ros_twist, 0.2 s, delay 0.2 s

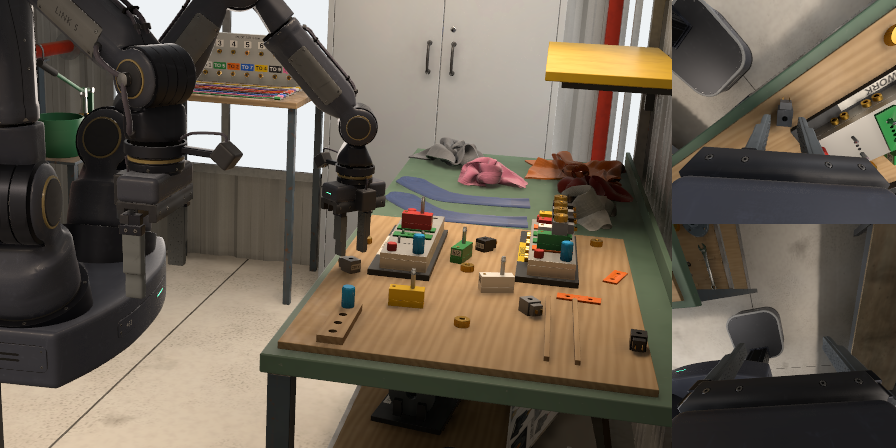R 296 -316 204, 0 0 -100, -8 -100 0, 110. L 454 310 58, 0 0 -100, 71 70 0, 38. Base. Camera 626 -1330 562, -12 96 -27, 99 13 4

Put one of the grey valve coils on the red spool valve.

right_twist: {linear: {x: 0.000, y: 0.000, z: 0.000}, angular: {x: 0.00, y: 0.00, z: 0.00}}
right_gripper: {position: 0.110}
left_twist: {linear: {x: 0.004, y: 0.001, z: 0.000}, angular: {x: 0.00, y: 0.00, z: 0.00}}
left_gripper: {position: 0.038}
cmd_vel: {linear: {x: 0.000, y: 0.000}, angular: {z: 0.00}}
